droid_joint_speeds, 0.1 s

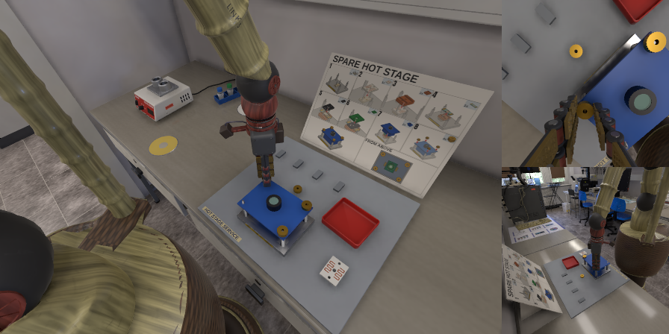R joints -66 9 39 106 0 26 49, 214 417 111, 0 0 -100, 29 -96 0, 23. Torso joints 253. Base. Camera 335 0 615, -25 64 -73, 96 25 -10

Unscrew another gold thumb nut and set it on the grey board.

[0.01, 0.00, 0.00, 0.00, 0.04, 0.00, -2.32, 0.85, 0.000, 0.000, 0.000, 0.00]
